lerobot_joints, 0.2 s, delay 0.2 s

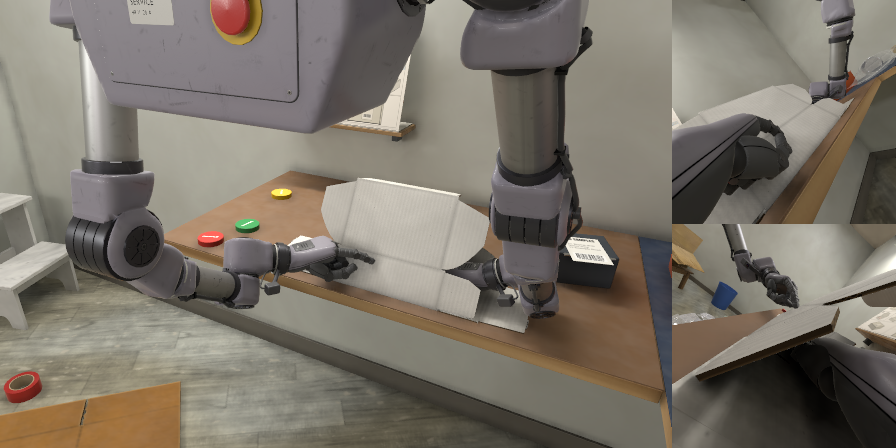R joints 28 6 17 -110 73 46, 449 -105 773, 1 36 -93, 1 93 36, 30, tips 56 104 75, 30 143 97, 5 154 101, -20 145 97, -45 123 84. L joints -18 -3 72 -72 46 50, 365 69 837, 48 -46 -75, -54 52 -66, 0, tips 33 -78 95, 27 -112 120, 5 -40 64, -11 -38 59, -27 -36 54. Torso joints 587. Base. Camera -383 -290 1350, 81 42 -42, 46 -89 2
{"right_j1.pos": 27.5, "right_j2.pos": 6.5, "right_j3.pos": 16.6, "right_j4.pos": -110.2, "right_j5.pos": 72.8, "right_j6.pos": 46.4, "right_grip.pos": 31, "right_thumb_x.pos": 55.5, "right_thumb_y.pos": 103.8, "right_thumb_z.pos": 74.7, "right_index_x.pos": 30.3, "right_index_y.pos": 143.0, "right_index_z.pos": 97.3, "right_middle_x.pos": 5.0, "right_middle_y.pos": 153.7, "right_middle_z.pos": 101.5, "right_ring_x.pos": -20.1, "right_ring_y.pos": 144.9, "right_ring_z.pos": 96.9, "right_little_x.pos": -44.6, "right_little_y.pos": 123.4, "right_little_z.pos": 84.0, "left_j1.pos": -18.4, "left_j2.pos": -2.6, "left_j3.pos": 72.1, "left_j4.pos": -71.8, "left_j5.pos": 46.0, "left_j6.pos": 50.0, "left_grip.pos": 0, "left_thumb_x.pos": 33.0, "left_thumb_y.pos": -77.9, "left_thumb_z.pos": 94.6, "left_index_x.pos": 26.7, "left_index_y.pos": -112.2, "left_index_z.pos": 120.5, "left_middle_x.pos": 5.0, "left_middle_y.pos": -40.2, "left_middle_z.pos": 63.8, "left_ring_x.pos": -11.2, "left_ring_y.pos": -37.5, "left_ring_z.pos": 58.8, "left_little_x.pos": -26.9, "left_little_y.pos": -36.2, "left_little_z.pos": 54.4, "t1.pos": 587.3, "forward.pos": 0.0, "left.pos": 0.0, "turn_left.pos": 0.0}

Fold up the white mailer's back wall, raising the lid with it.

{"right_j1.pos": 26.8, "right_j2.pos": 6.4, "right_j3.pos": 17.9, "right_j4.pos": -112.3, "right_j5.pos": 71.7, "right_j6.pos": 47.7, "right_grip.pos": 15, "right_thumb_x.pos": 54.9, "right_thumb_y.pos": 103.6, "right_thumb_z.pos": 75.3, "right_index_x.pos": 29.3, "right_index_y.pos": 136.0, "right_index_z.pos": 103.3, "right_middle_x.pos": 5.0, "right_middle_y.pos": 145.3, "right_middle_z.pos": 110.1, "right_ring_x.pos": -20.2, "right_ring_y.pos": 143.4, "right_ring_z.pos": 98.7, "right_little_x.pos": -44.4, "right_little_y.pos": 123.5, "right_little_z.pos": 84.1, "left_j1.pos": -15.1, "left_j2.pos": -2.6, "left_j3.pos": 68.0, "left_j4.pos": -72.5, "left_j5.pos": 45.1, "left_j6.pos": 50.0, "left_grip.pos": 0, "left_thumb_x.pos": 33.4, "left_thumb_y.pos": -78.0, "left_thumb_z.pos": 94.1, "left_index_x.pos": 27.2, "left_index_y.pos": -113.3, "left_index_z.pos": 120.2, "left_middle_x.pos": 5.0, "left_middle_y.pos": -40.6, "left_middle_z.pos": 64.2, "left_ring_x.pos": -11.0, "left_ring_y.pos": -37.6, "left_ring_z.pos": 58.7, "left_little_x.pos": -26.6, "left_little_y.pos": -36.3, "left_little_z.pos": 54.3, "t1.pos": 586.8, "forward.pos": 0.0, "left.pos": 0.0, "turn_left.pos": 0.0}
